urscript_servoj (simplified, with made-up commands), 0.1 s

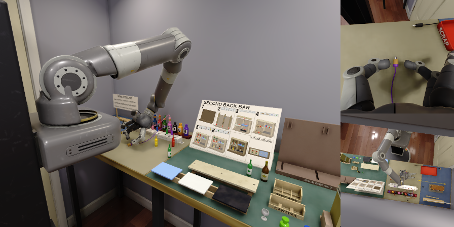R joints 13 68 45 97 -40 74 -68, 411 251 893, -62 19 -76, 15 98 12, 33, tips 0 -29 158, 30 125 157, 0 27 160, -30 125 157. Torso joints 860. Base. Camera -106 -501 1275, 73 64 -25, 66 -75 1
servoj([0.2201, 1.1892, 0.7875, 1.6878, -0.6935, 1.2845, -1.1786])
rq_move(200)
set_thumb([0.000, -0.029, 0.158])
set_index([0.030, 0.125, 0.157])
set_middle([0.000, 0.027, 0.160])
set_ring([-0.030, 0.125, 0.157])
set_torso([0.860])
set_base([0.000, 0.000, 0.0000])

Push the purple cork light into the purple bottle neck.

servoj([0.2224, 1.1887, 0.7873, 1.6911, -0.6941, 1.2742, -1.1747])
rq_move(201)
set_index([0.030, 0.125, 0.156])
set_ring([-0.030, 0.124, 0.157])
set_base([0.000, 0.000, 0.0001])
